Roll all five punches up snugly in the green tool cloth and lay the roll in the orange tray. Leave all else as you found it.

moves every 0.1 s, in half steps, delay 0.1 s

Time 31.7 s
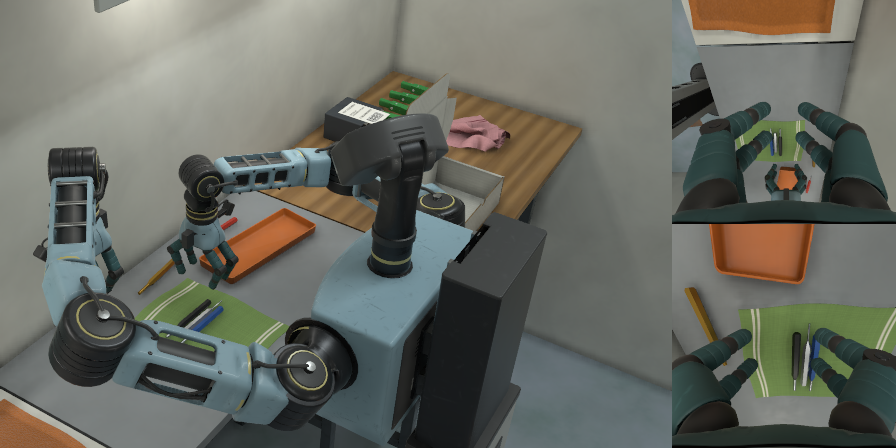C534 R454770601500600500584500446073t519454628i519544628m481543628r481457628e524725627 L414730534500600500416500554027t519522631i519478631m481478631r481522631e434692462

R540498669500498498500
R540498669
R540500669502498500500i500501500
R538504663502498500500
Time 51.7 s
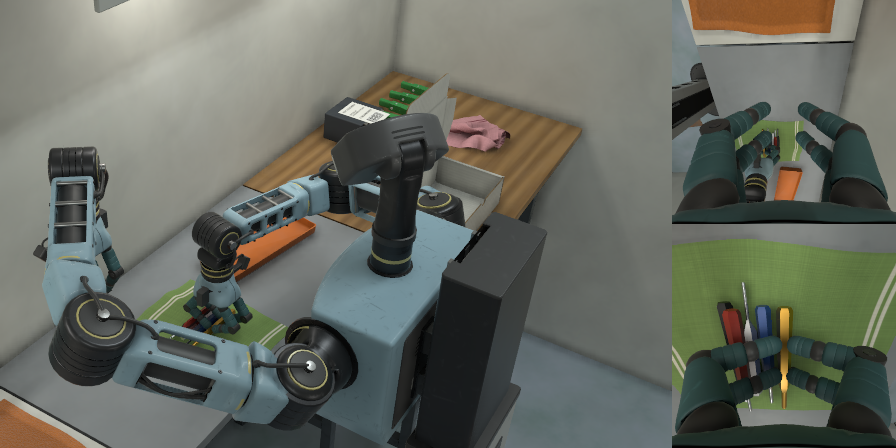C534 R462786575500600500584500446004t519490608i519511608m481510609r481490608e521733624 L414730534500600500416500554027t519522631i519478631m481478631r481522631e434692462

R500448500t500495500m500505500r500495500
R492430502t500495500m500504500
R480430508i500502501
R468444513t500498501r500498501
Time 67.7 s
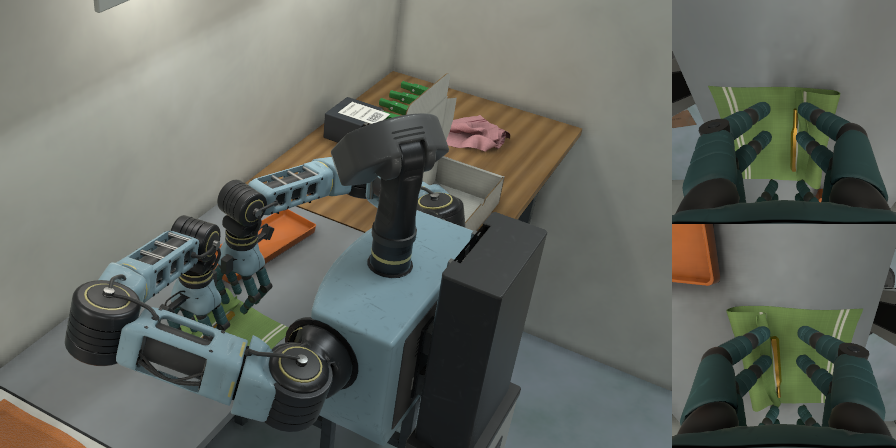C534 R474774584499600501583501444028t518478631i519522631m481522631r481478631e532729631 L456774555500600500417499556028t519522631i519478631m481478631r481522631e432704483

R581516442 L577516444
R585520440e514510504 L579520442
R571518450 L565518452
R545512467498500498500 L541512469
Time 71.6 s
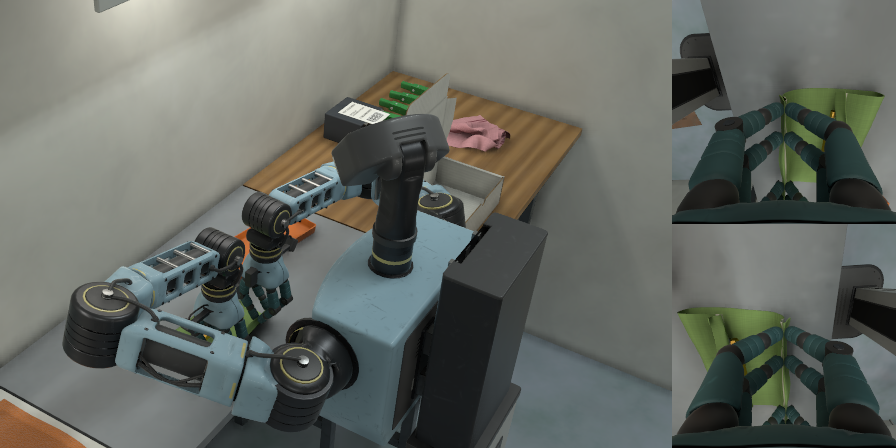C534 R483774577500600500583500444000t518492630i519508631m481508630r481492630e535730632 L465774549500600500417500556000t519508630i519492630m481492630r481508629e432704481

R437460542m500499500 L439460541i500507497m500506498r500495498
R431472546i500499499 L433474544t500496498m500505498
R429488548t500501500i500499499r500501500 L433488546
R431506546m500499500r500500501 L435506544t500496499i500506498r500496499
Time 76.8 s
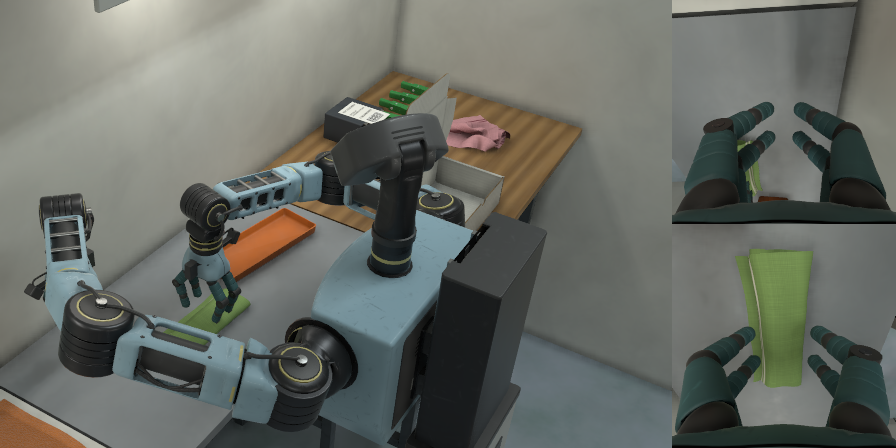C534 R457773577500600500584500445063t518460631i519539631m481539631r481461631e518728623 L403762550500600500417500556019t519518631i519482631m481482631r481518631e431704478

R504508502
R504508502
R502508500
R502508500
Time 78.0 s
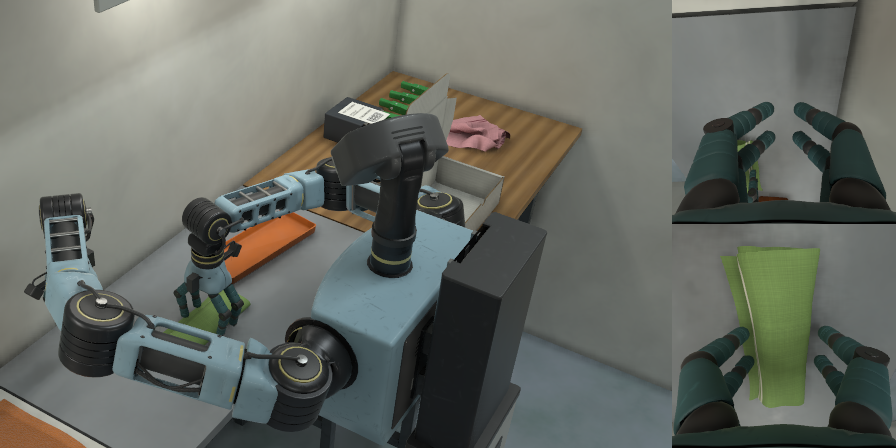C534 R458781577500600500583500445071t518456631i519543631m481543631r481457631e519732623 L403762550500600500417500556019t519518631i519482631m481482631r481518631e431704478

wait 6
Rt501501500
hold
hold
Rt500505500i500495500m500494500r500505500
hold
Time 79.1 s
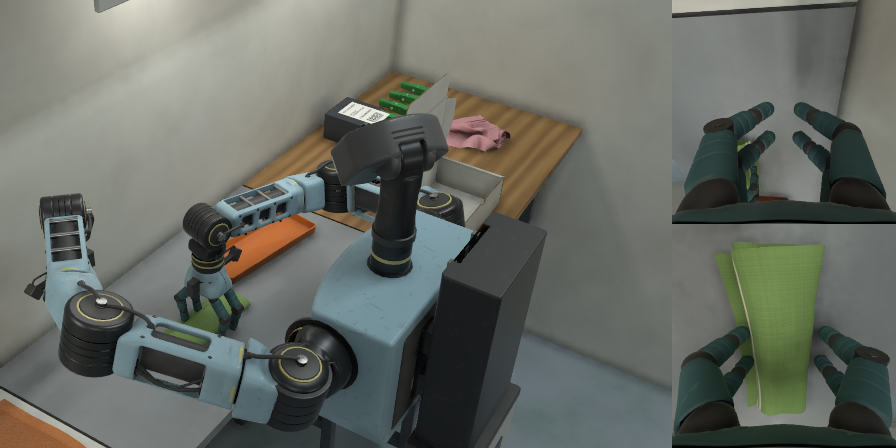C534 R458783577500600500583500445071t519457631i519543631m481543631r481456631e519732623 L403762550500600500417500556019t519518631i519482631m481482631r481518631e431704478

Rt500505500i500495500r500505500
Rt500505500i500495500m500495500r500505500
Rt500505500i500495500m500495500r500505500
Rt500505500i500495500m500495500r500505500
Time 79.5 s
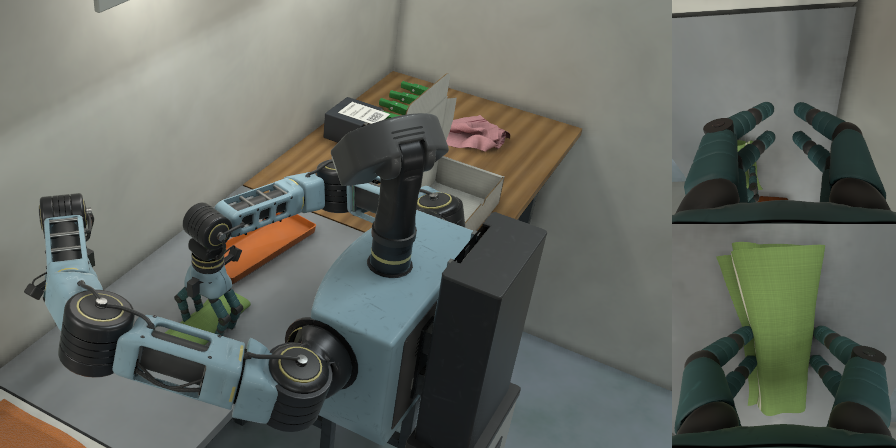C534 R458783577500600500583500445060t519462631i519538631m481538631r481461631e519732623 L403762550500600500417500556019t519518631i519482631m481482631r481518631e431704478

R502500500t500505500i500495500m500495500r500505500
Rt500505500i500495500m500495500r500505500
Rt500505500i500495500m500495500r500505500
Rt500505500i500495500m500495500r500505500
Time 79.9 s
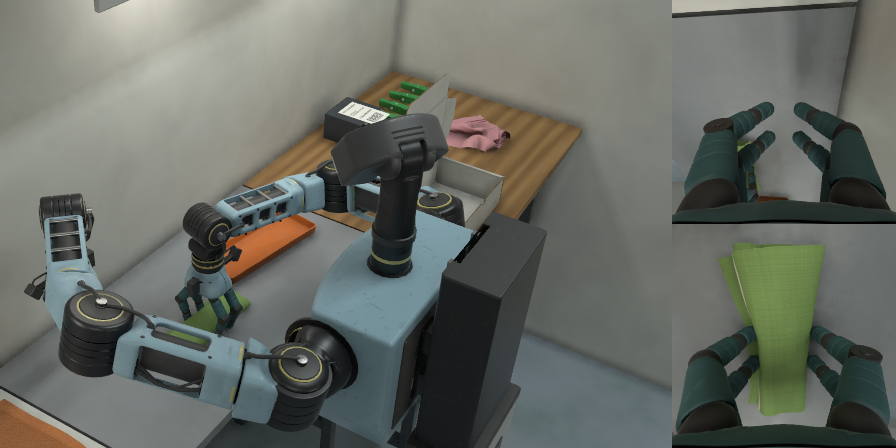C534 R458783578500600500583500445053t519466631i519535631m481534631r481465631e519732623 L403762550500600500417500556019t519518631i519482631m481482631r481518631e431704478

Rt499500500
Rr500505500
Rm500499500r500501500
Ri500495500
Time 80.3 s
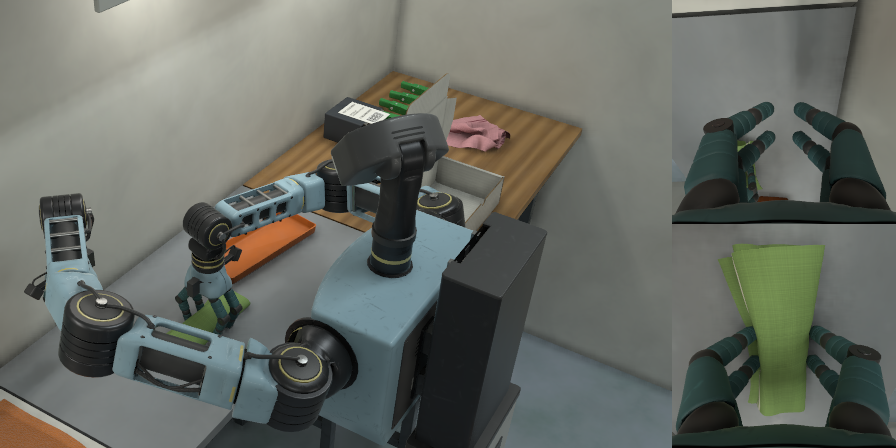C534 R458783578500600500583500445053t518465631i519534631m481534631r481465631e519732623 L403762550500600500417500556019t519518631i519482631m481482631r481518631e431704478

Rt501500500i500495500r500501500
hold
Ri500494500r500501500
hold
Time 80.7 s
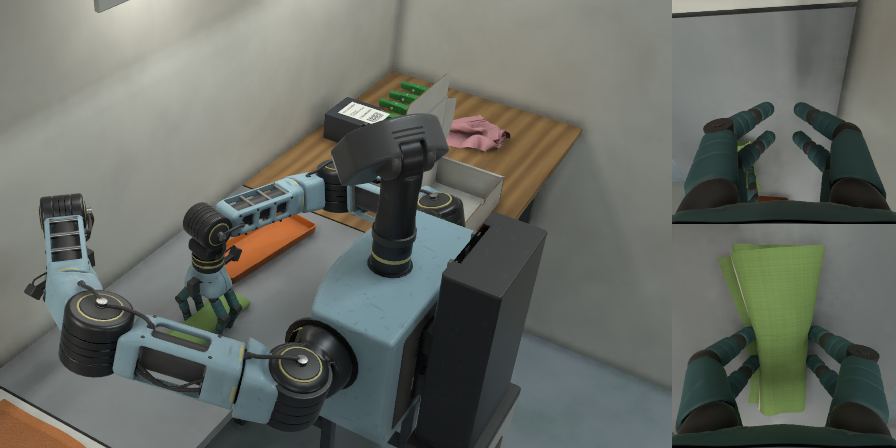C534 R458783578500600500583500445053t519464631i519533632m481534631r481465631e519732623 L403762550500600500417500556019t519518631i519482631m481482631r481518631e431704478

Ri500494499
Ri500494499
Rt499500500
Rt500503500i500495499m500496500r500504500
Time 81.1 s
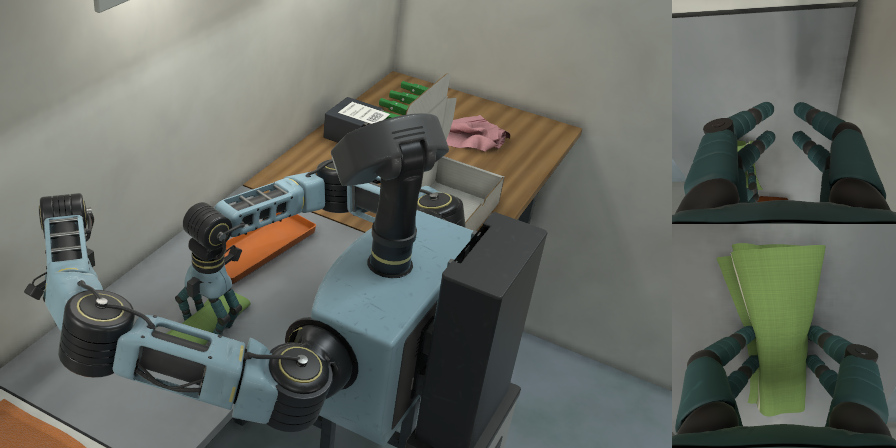C534 R458783578500600500583500445052t519464631i519532632m481534631r481465631e519732623 L403762550500600500417500556019t519518631i519482631m481482631r481518631e431704478

Rt500507499i500489497m500490498r500510498
Rt500511498i500484496m500484497r500516497
Rt500512498i500483496m500484496r500517497
Ri500483496m500484496
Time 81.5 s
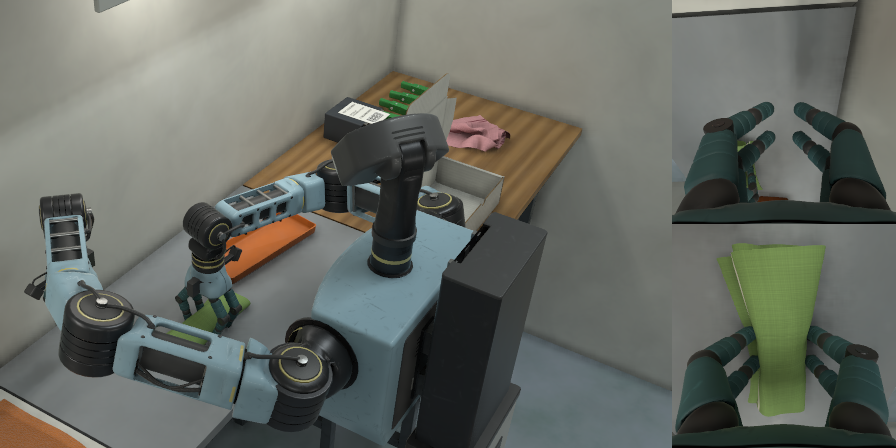C534 R458783578500600500583500445049t519465631i519530631m481532631r481466631e519732623 L403762550500600500417500556019t519518631i519482631m481482631r481518631e431704478

R502502500r500516497
R502508500t500511499m500484497
R502512500i500483496
R502516500
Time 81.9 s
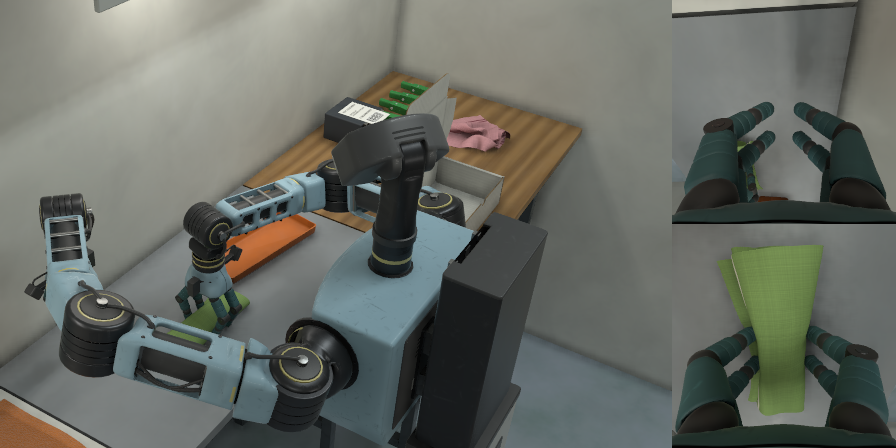C534 R458783577499600500583501445048t519466630i519530631m481531631r481468630e519732623 L403762550500600500417500556019t519518631i519482631m481482631r481518631e431704478

Rr500515498
R502516500
Rt500503500i500495499m500495499r500504500
Rt500507499i500489498m500489498r500510499
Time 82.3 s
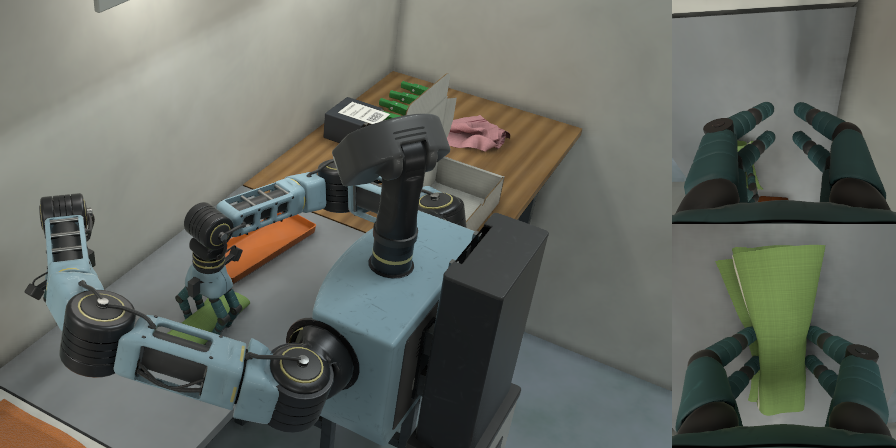C534 R458783577499600501583501445048t519466630i519530631m481532631r481468630e520732623 L403762550500600500417500556019t519518631i519482631m481482631r481518631e431705478

Rt500511499i500483497m500483497r500516498
Rm500483497
hold
Ri500483496r500516497
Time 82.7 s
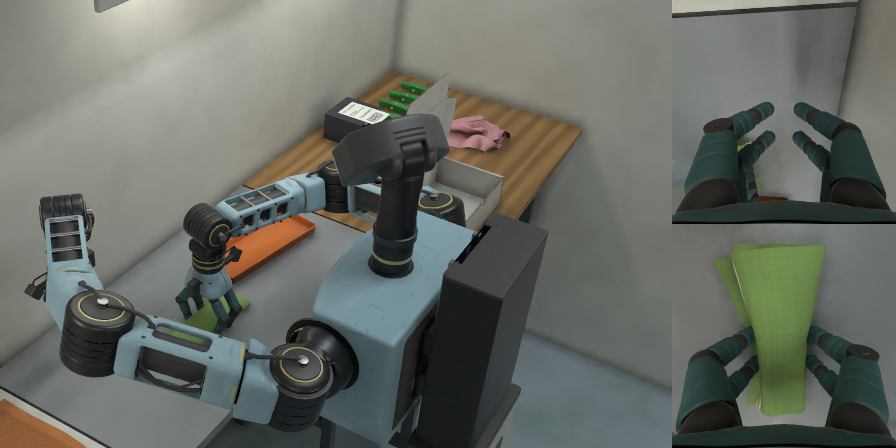C534 R458783577499600500583501445048t519467631i519531631m481531631r481468631e519733623 L403762550500600500417500556019t519518631i519482631m481482631r481518631e431705479

Rt500509498i500484496m500484496r500516497
hold
hold
Rt500508499i500483496
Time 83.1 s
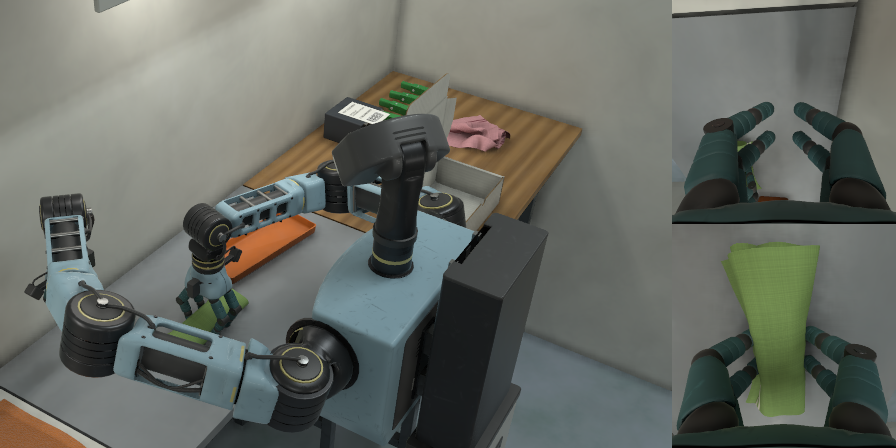C534 R458783577500600500583500445039t519472630i519528631m481528631r481472630e519733623 L403762550500600500417500556019t519518631i519482631m481482631r481518631e431705478

Rt500506500i500487497m500487497r500512498
Rt500506500
Ri500486497m500486497
Rt500507499
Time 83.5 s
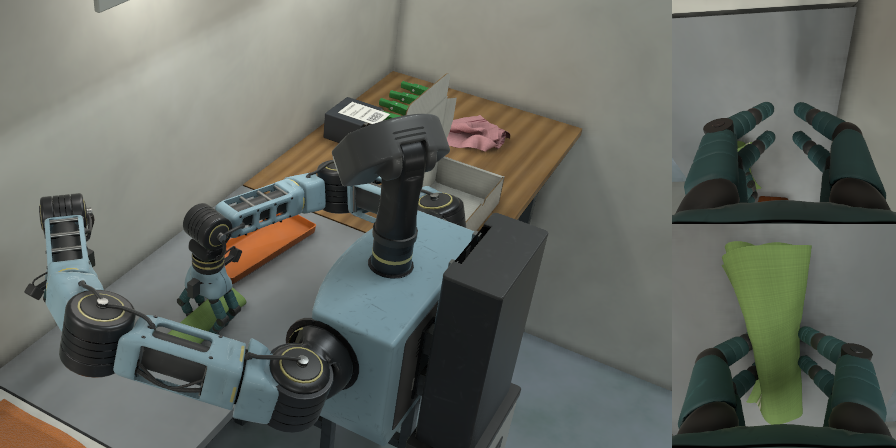C534 R458783577500600500583500445030t519476629i519522630m481524630r481478629e519733623 L403762550500600500417500556019t519518631i519482631m481482631r481518631e431705478

Ri500486497m500486497r500512498
Rm500486497
Rt500507499i500486497r500512497
R500514502
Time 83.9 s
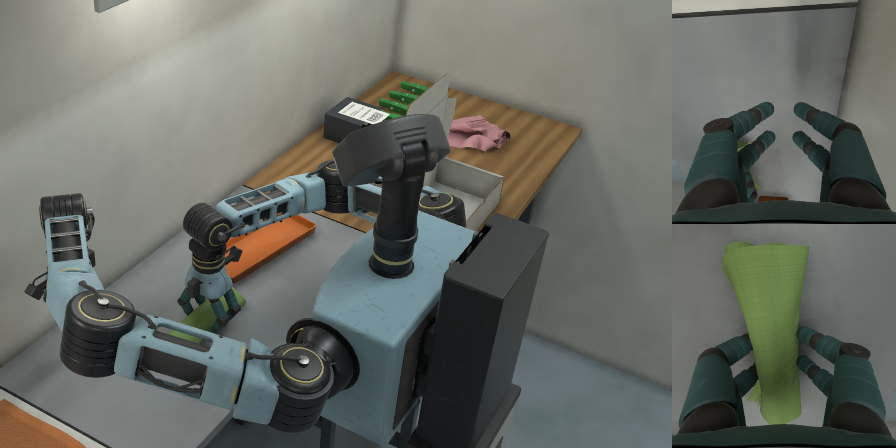C534 R458783577500600500583500445027t519477630i519520630m481522630r481479630e519733623 L403761550500600500417500556019t519518631i519482631m481482631r481518631e431705479

Rm500487497
Rt500507499m500487497r500513497
Rt500511497i500483494m500483495r500517494
Rt500520493i500471486m500470487r500530487
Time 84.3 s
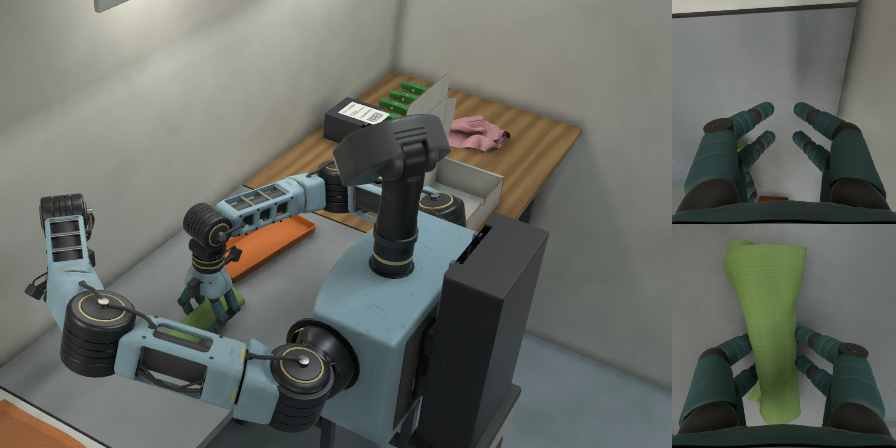C534 R458783577500600500583500445025t519478630i519519630m481520629r481479630e519733623 L403762550500600500417500556019t519518631i519482631m481482631r481518631e431705479

Rt500526488i500462477m500462478r500539477
Rt500527487i500462477m500462477
Rm500463478r500539477
R502518502t500520492i500470484m500472485r500532483
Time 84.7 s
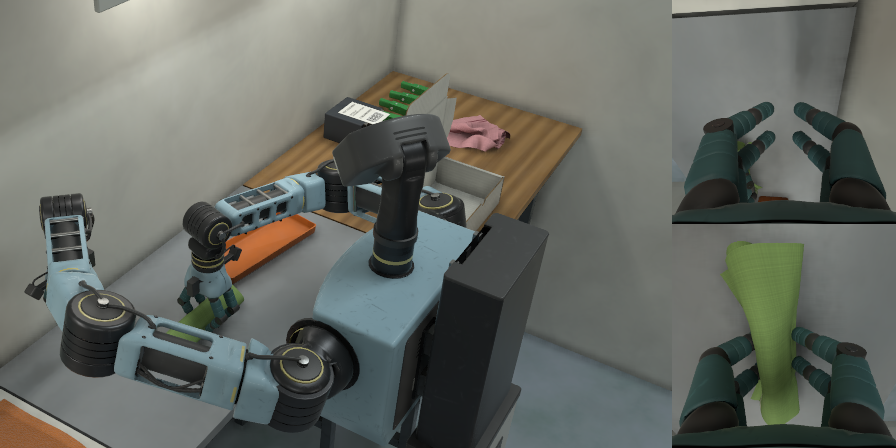C534 R458782577499600500583500445017t519481628i519514628m481514627r481482629e519732623 L403761550500600500417500556019t519518631i519482631m481482631r481518631e431705479

R502518502m500473486r500530484
R502514502t500518493i500471483m500472485r500531483
R502512502t500519492i500469482m500471483r500532482
R502508502t500520492i500468481m500469482r500533481
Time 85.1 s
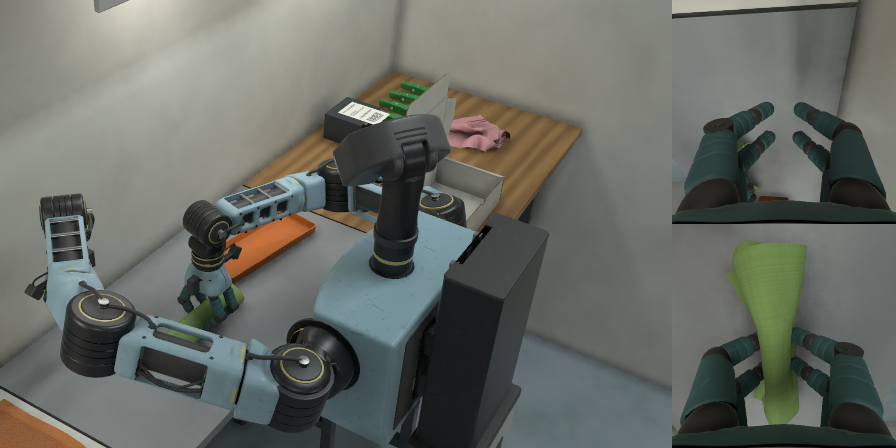C534 R458782577499600500583501445012t518484627i519513628m481513627r481485628e519732623 L403762550500600500417500556019t519518631i519482631m481482631r481518631e431705479

R504504500t500520491i500467479m500468481r500534480
R504500500t500521490i500466478m500467480r500534479
R502496500m500467479r500535479
R502492500i500466478
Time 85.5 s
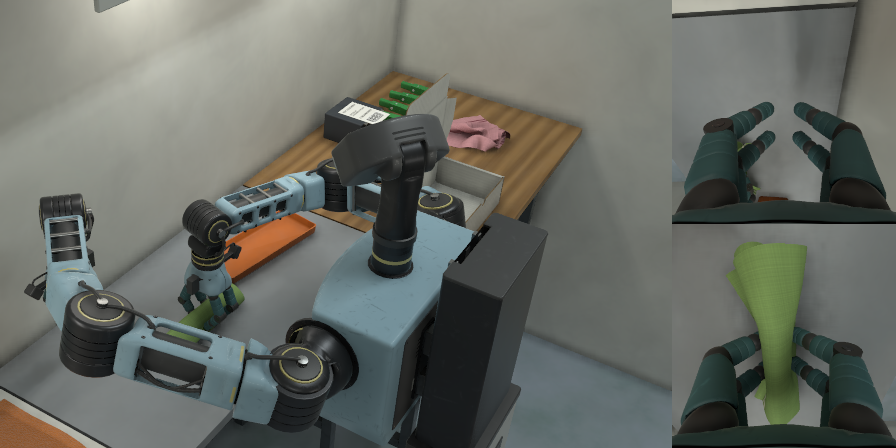C534 R458781577500600500583500445011t518485628i519512628m481513628r481485628e519732623 L403762550500600500417500556019t519518631i519482631m481482631r481518631e431705479

R502486500r500535478
R502480500t500521490m500466478
R502472500i500466477
R502464500m500464477r500534478
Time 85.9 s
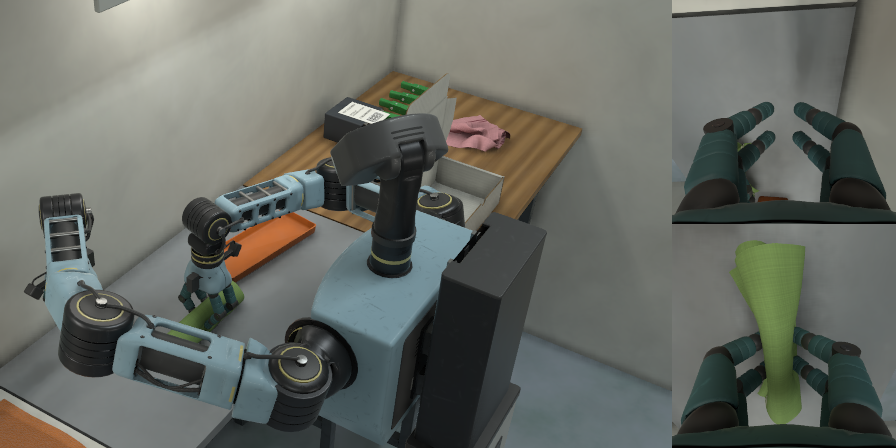C534 R458780578500600500583500445010t518486627i519512629m481514629r481487628e519731623 L403762550500600500417500556019t519518631i519482631m481482631r481518631e431704478

R502456498t500521490i500465476m500464476
R502446498
R502444498
R502456498i500464475m500465476
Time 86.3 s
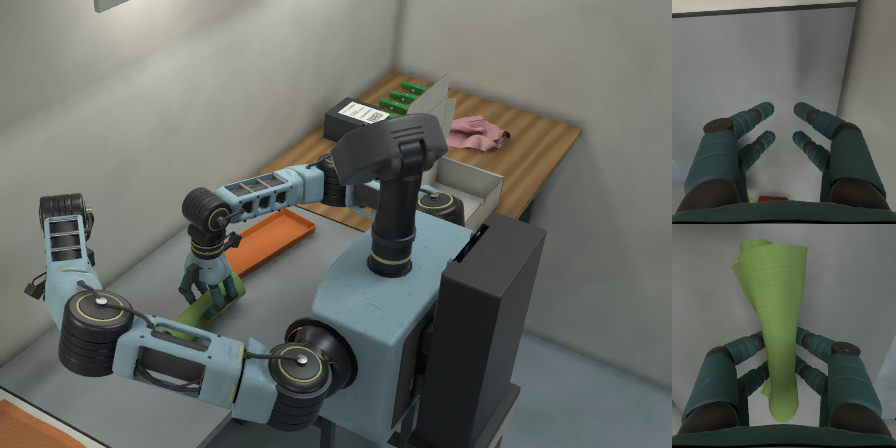C534 R458774578500600500583500445009t518487627i519512629m481512629r481489628e519729623 L403762550500600500417500556019t519518631i519482631m481482631r481518631e431704478

hold
hold
R502494500t500522489
hold
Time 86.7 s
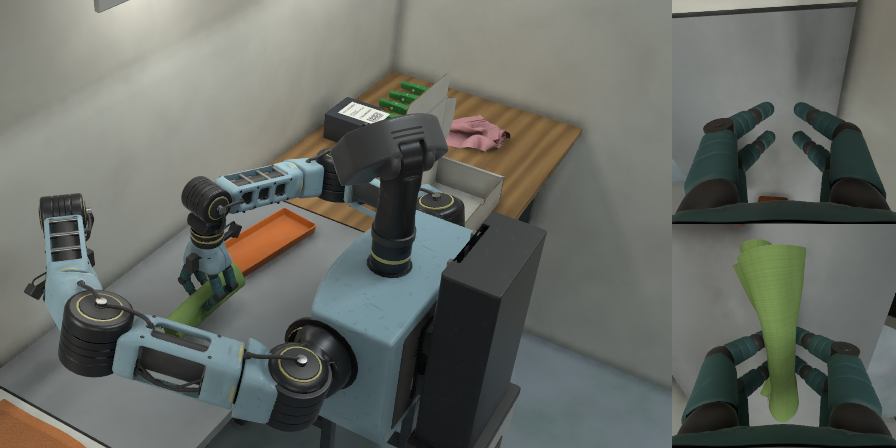C534 R458769577500600500583500445009t518486628i519512629m481512629r481489628e518727623 L403762550500600500417500556019t519518631i519482631m481482631r481518631e431704478

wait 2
R508470512
R517450528
R529446555500502500500
R542462579500504500500
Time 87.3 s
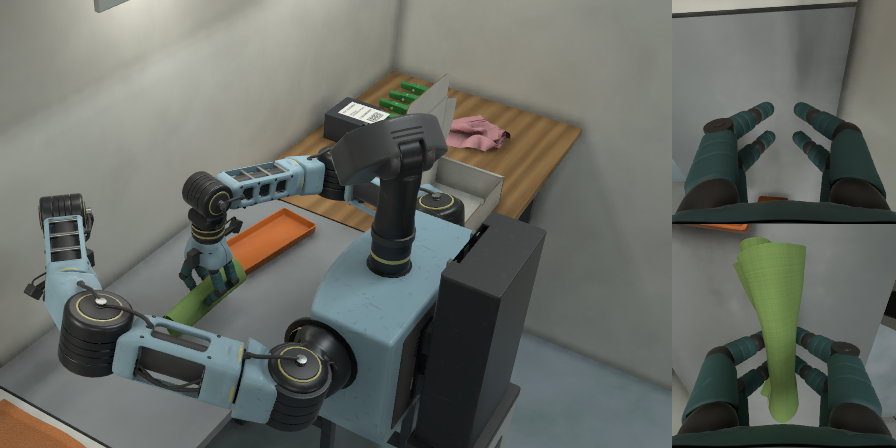C534 R459766579500600500583500445009t518487628i519512629m481512629r481489628e519725624 L403762550500600500417500556019t519518631i519482631m481482631r481518631e431704478

R550478597500506500500
R554490605500508500500
R557494607
R557496607500506500500
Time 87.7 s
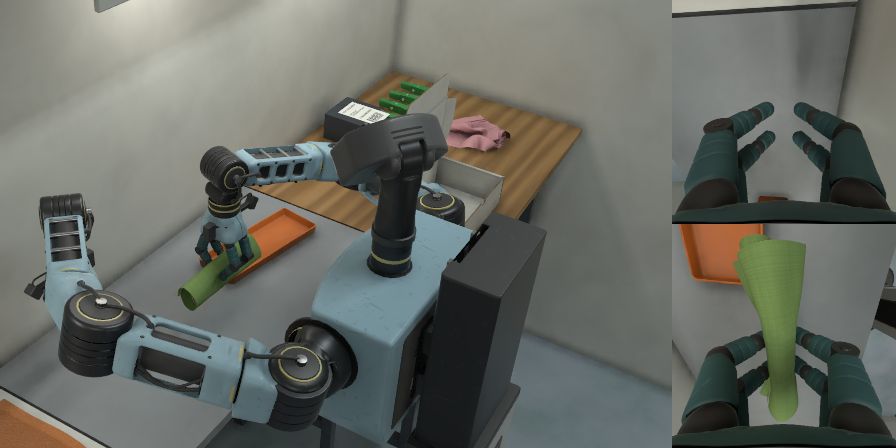C534 R465762593500600500582500442009t518487628i519512629m481512629r481489628e530723631 L403762550500600500417500556019t519518631i519482631m481482631r481518631e431704478

R557496607500506500500 L502498498
R555496607502508500500
R555496607e578490516
R557498607502506498500e576486512
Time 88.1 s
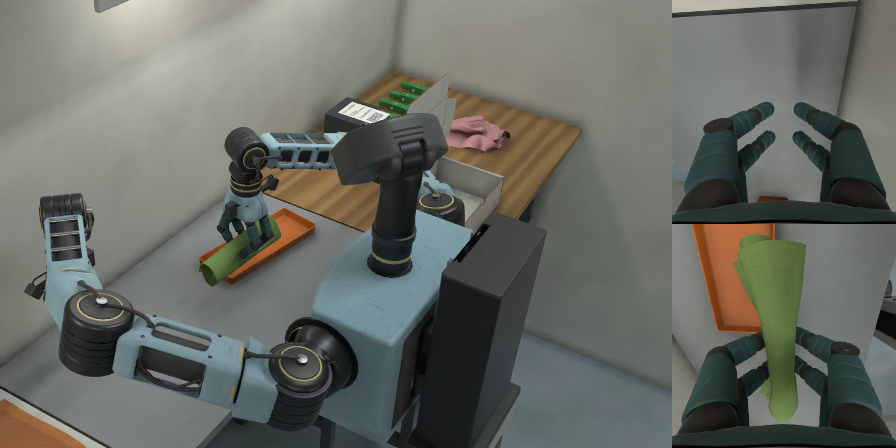C534 R474762611499600499580500439009t518487628i519512629m481512629r481489628e545723636 L403762550500600500417500556019t519518631i519482631m481482631r481518631e431704478

R554500605500506498500
R552506597500506500500
R542524577
R529538553502504500500
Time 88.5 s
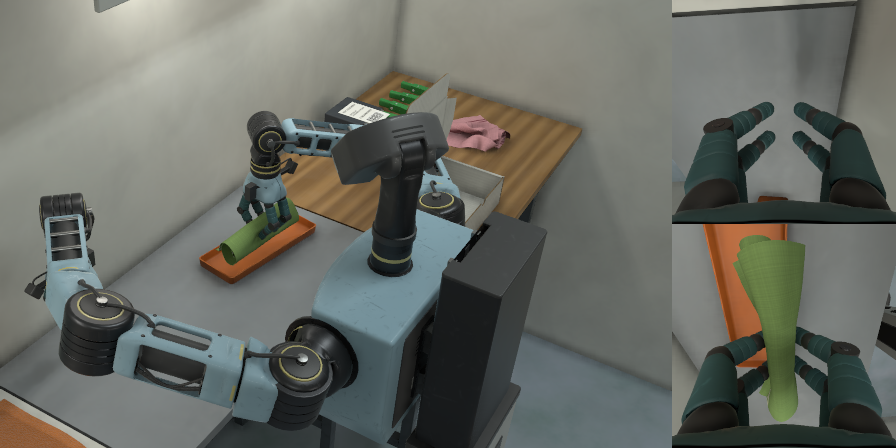C534 R483762628500600499578500437009t518487628i519512629m481512629r481489628e557721638 L403762550500600500417500556019t519518631i519482631m481482631r481518631e431704478

R517534530
hold
R504504502
hold
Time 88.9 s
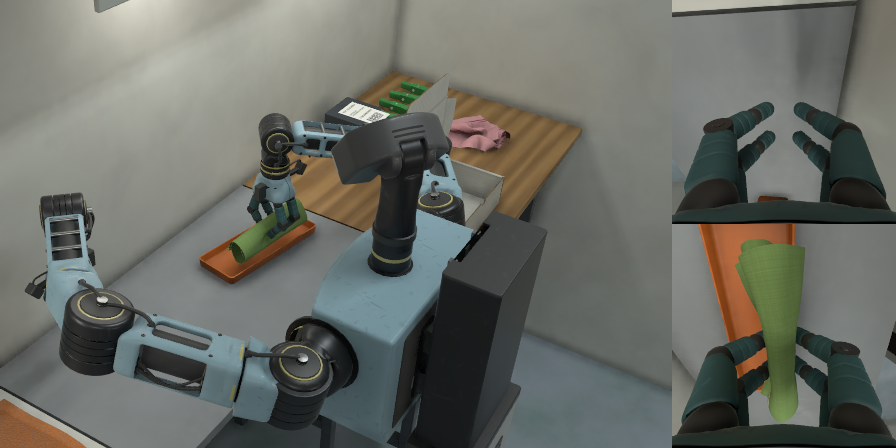C534 R486768636500600500576500436009t518487628i519512629m481512629r481489628e562722638 L403762550500600500417500556019t519518631i519482631m481482631r481518631e431704478

hold
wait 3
R498494496
hold
hold
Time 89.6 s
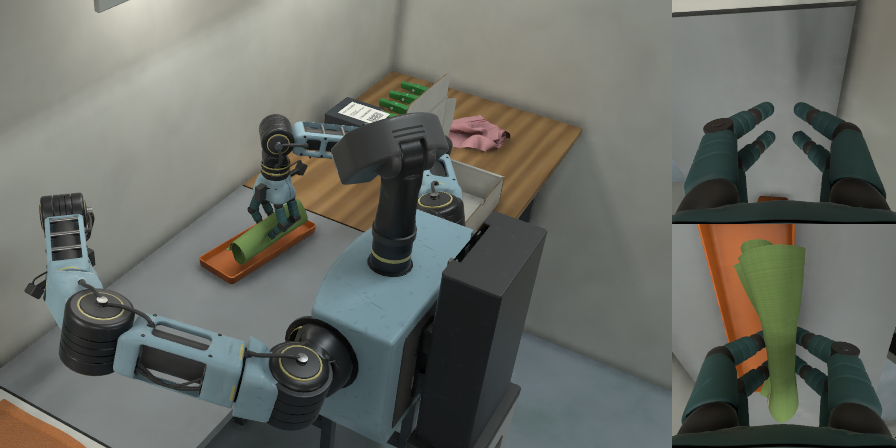C534 R486768636500600500576500436009t518487628i519512629m481512629r481489628e562722638 L403762550500600500417500556019t519518631i519482631m481482631r481518631e431704478

R500494496
hold
hold
R494506506
R484520514
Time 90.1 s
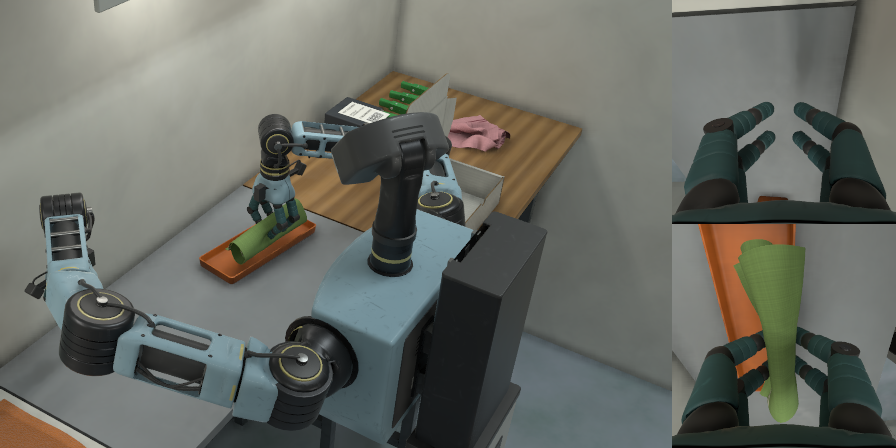C534 R486768635500600500576500436009t518487628i519512629m481512629r481489628e562722638 L403762550500600500417500556019t519518631i519482631m481482631r481518631e431704478

R476530521500502500500
R475532523
R475530523
R476528519
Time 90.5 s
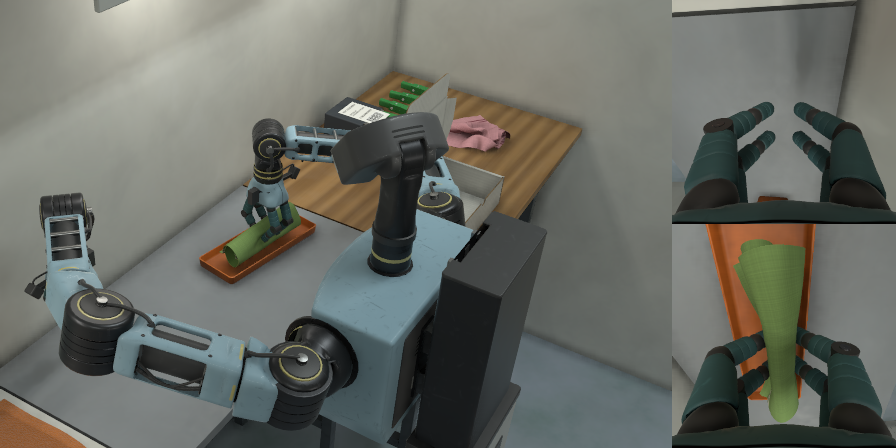C534 R482773639500600500576499435009t518487628i519512629m481512629r481489628e559724638 L403762550500600500417500556019t519518631i519482631m481482631r481518631e431704478

R482528514
R490526508
R496518502
hold
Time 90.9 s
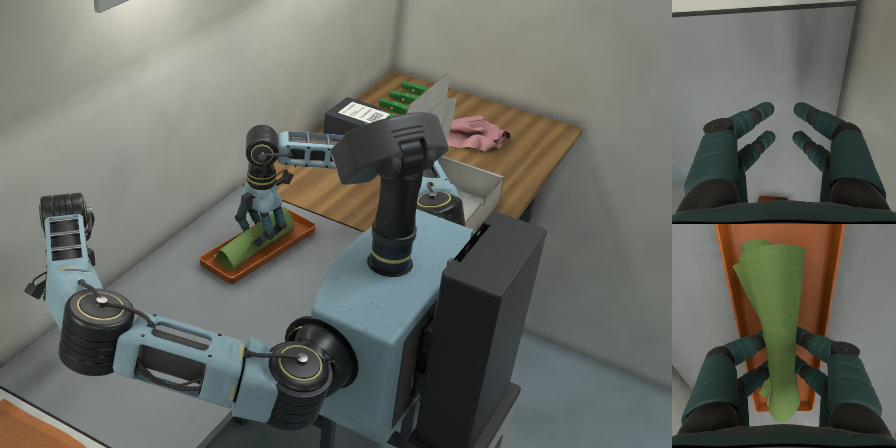C534 R479778641500600500576500435009t518486628i519512629m481512629r481489628e556726637 L403762550500600500417500556019t519518631i519482631m481482631r481518631e431704478

Rr500533478
hold
hold
hold
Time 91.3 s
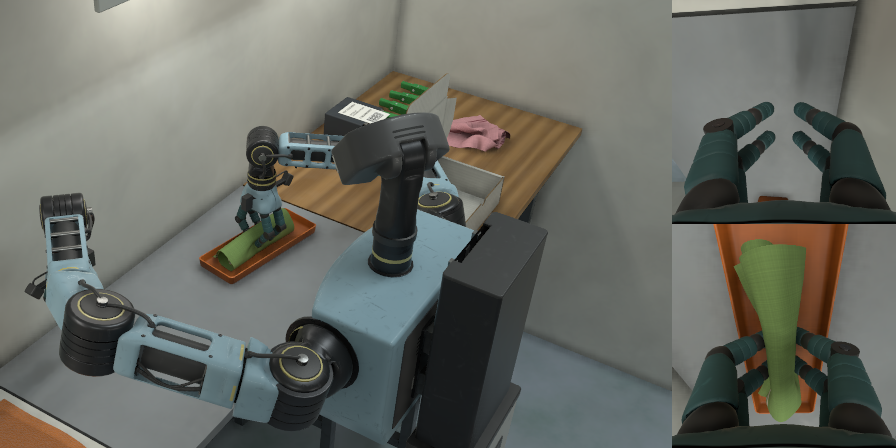C534 R479779642500600500576500435009t518487628i519512629m481512629r481489628e556726637 L403762550500600500417500556019t519518631i519482631m481482631r481518631e431704478

hold
hold
hold
Rt501519491i500468479m500469480r500529482
R502496498t501505498i500486492m500487493r500512494
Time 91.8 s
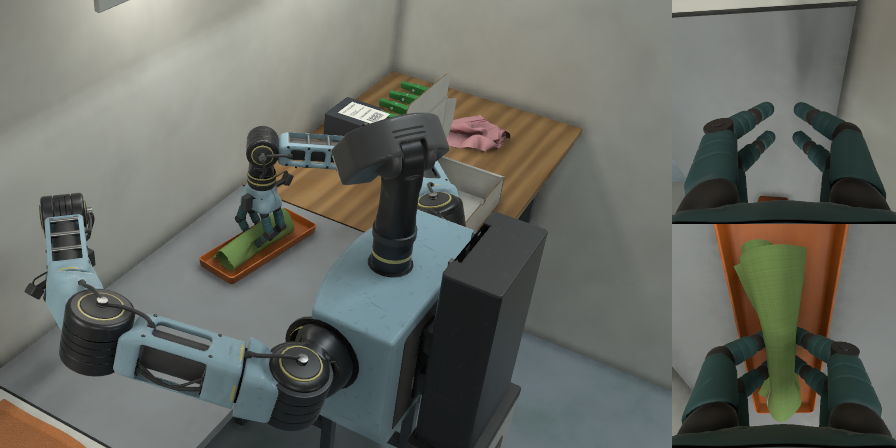C534 R479779642500600499576500435009t518487628i519512629m481512629r481489628e556726637 L403762550500600500417500556019t519518631i519482631m481482631r481518631e431704478

Rt500488503i500510501m500510501r500489502
Rt500482503i500520502m500519502r500480503
R500498496t500481503i500523502m500523503r500478503
Rt500490501i500515501m500516502r500481501
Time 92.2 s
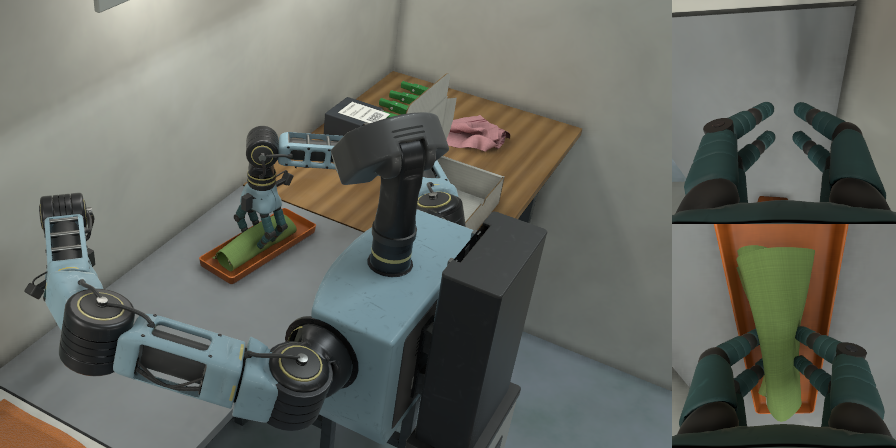C534 R479779642500600500576500435033t518474631i519522631m481522630r481477631e556726637 L403762550500600500417500556019t519518631i519482631m481482631r481518631e431704478

R502502498t500497500i500506500m500506500r500487500
R502504498t500501500i500501500r500496500
R502504498m500499500r500503500
R500504498t500502500i500498500m500498500r500502500
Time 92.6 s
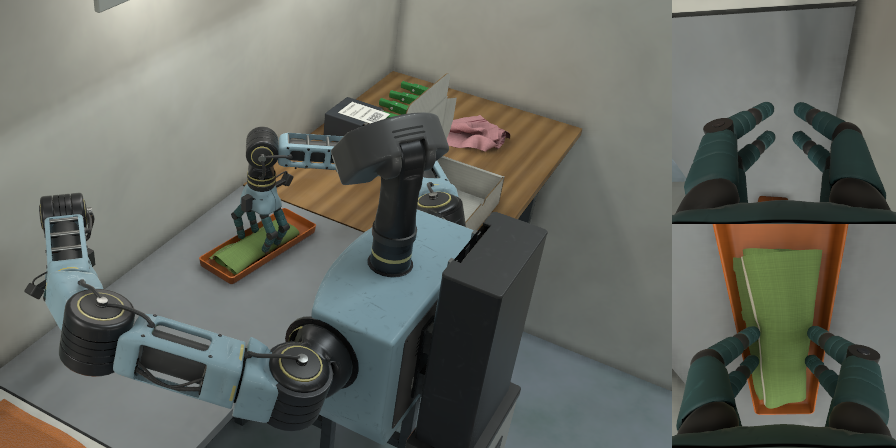C534 R479779641500600500576500435048t518468631i519532631m481532631r481462631e556726637 L403762550500600500417500556019t519518631i519482631m481482631r481518631e431704478

R500506498t500506499i500490499m500490499r500509499
R500506498t500511498i500484497m500484497r500515498
R502508498t500509498i500487497m500487497r500513498
R502510498i500491499m500492499r500507499
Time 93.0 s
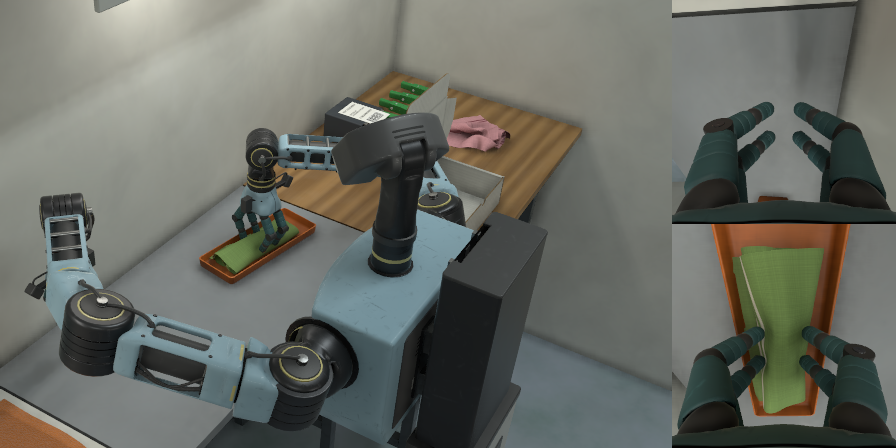C534 R479780641500600500576500435034t518474630i519524630m481524630r481472630e556726637 L403761550500600500417500556019t519518631i519482631m481482631r481518631e431704478

R502512500t500504500i500496500m500497500r500503500
Rt500502500i500498500m500499500r500501500
R502514500i500498500
Rt500502500i500499500m500500501r500500501
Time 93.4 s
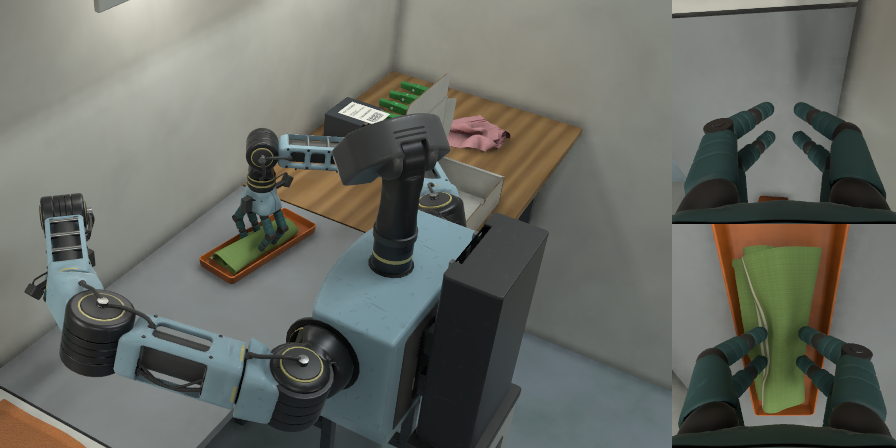C534 R479780641500600500576500435031t518475630i519523630m481522630r481473630e556726637 L403762550500600500417500556019t519518631i519482631m481482631r481518631e431704479

Rt500501501i500500501m500501501
Rr500499500
Ri500500501
Rt500501500
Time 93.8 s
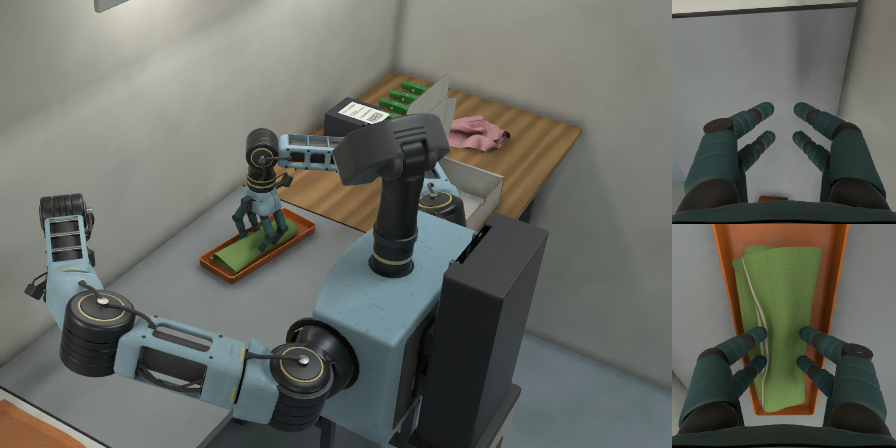C534 R479780641500600500576500435033t518475631i519524630m481522630r481472631e556727637 L403762550500600500417500556019t519518631i519482631m481482631r481518631e431704479

Rm500501501
hold
hold
R502512500
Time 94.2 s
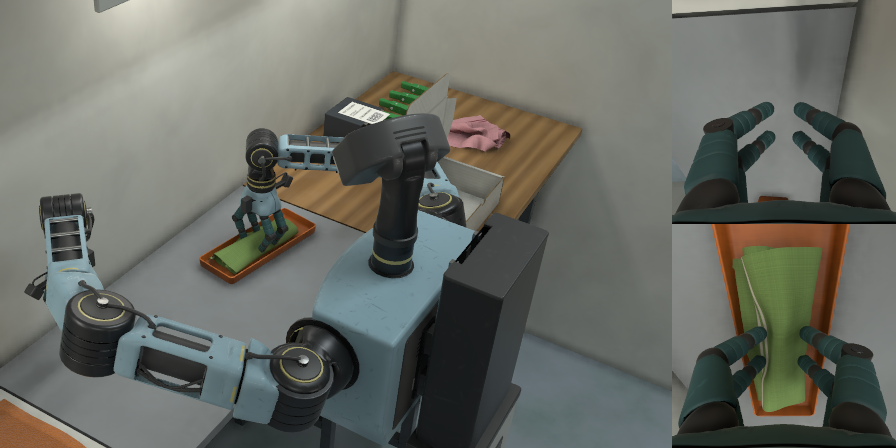C534 R479780641500600501576500435033t518475631i519524630m481524630r481471631e555727637 L403762550500600500417500556019t519518631i519482631m481482631r481518631e431704479

hold
hold
hold
hold
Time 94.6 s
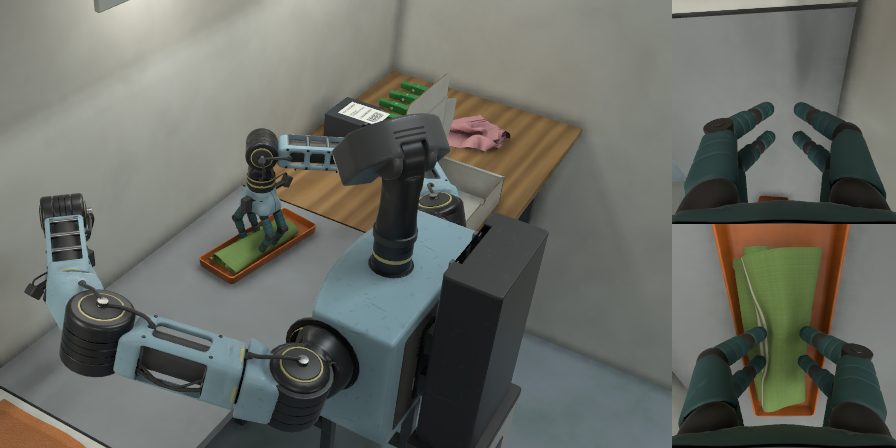C534 R479780641500600501576500435033t518475631i519524630m481524631r481471631e555727637 L403762550500600500417500556019t519518631i519482631m481482631r481518631e431704479

hold
R502504500
R502494500t500501500i500500501m500501500
R502480500t500499500i500502500m500502500
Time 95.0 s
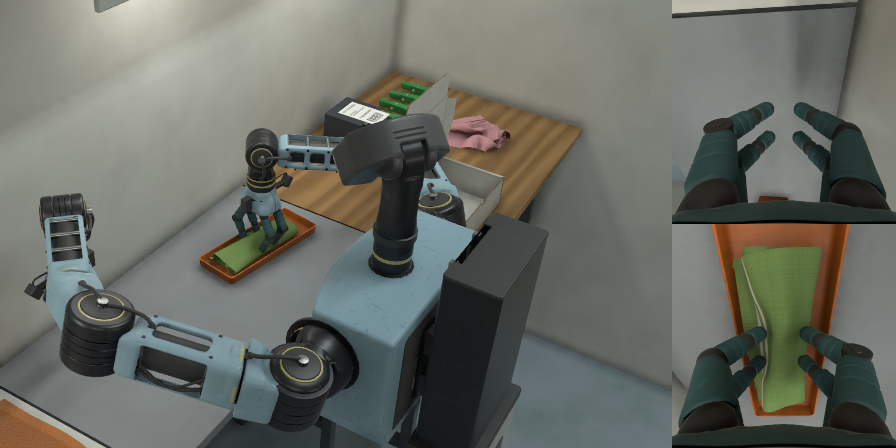C534 R479780641500600500576500435033t518475631i519524630m481524631r481471631e555727637 L403762550500600500417500556019t519518631i519482631m481482631r481518631e431704479

R502464498t500498500i500503500m500503500r500501500
R502444498i500503500
R502436496
R502450498
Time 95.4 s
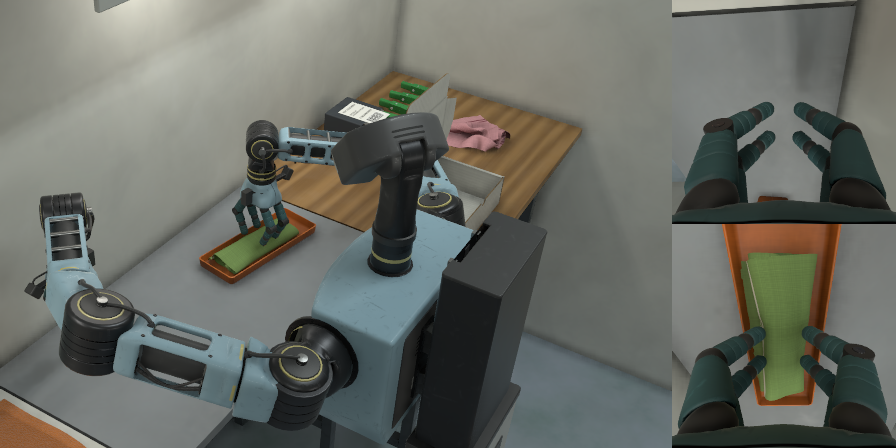C534 R479774642500600500576500435037t518473631i519527631m481527631r481472631e556725637 L403761550500600500417500556019t519518631i519482631m481482631r481518631e431704478

hold
R502488498
hold
hold
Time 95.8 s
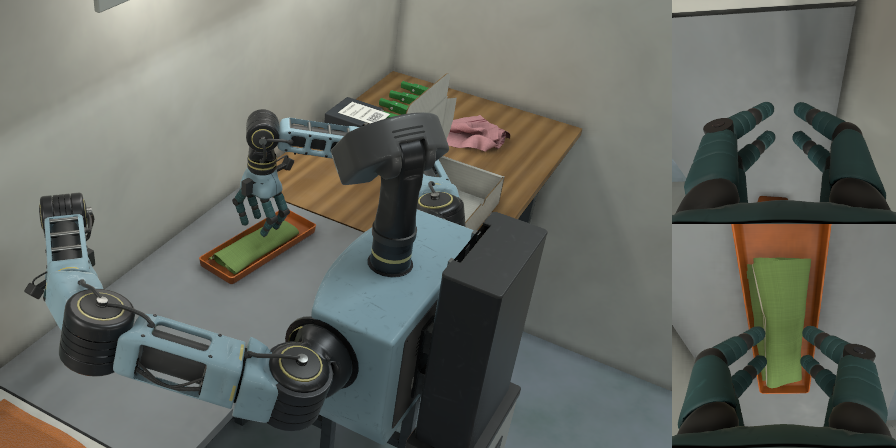C534 R479769641500600500576500435038t518473631i519527631m481527631r481472631e555724638 L403762550500600500417500556019t519518631i519482631m481482631r481518631e431704478

hold
R502476498t500487500i500513500m500513500r500488500
R506452496
R516428490t500489500
R528418481m500506500r500495500
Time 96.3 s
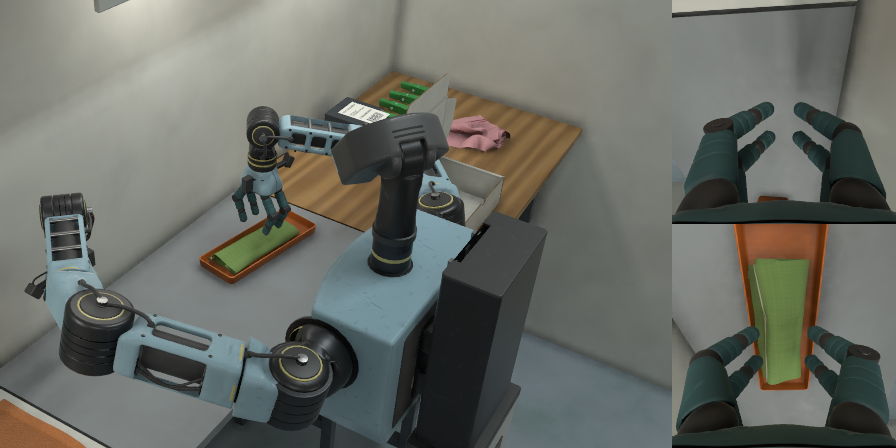C534 R479766641500600500576500435055t518464631i519535631m481535631r481465631e555723638 L403762550500600500417500556019t519518631i519482631m481482631r481518631e431704478

R537416475
R543418471
R545422471i500501500
R541430473
